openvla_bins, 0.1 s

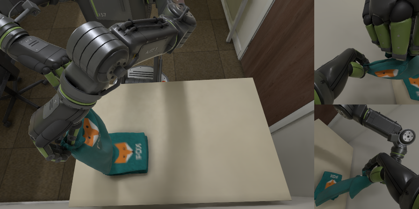R -200 -42 433, 24 73 64, 92 3 -38, 0, tips 10 52 118, 20 56 125, 2 60 127, -13 52 122, -27 53 109. L -184 78 375, 0 69 73, 94 -25 24, 0, tips 13 -47 121, 22 -58 125, 3 -59 125, -13 -54 122, -28 -55 109. Base. Camera 780, -4 -44 -90

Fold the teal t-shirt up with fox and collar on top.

128 128 128 128 128 128 0 128 128 128 128 128 128 128 128 128 128 128 128 128 128 128 128 128 128 128 128 128 0 128 128 128 128 128 128 128 128 128 128 128 128 128 128 128 129 120 127
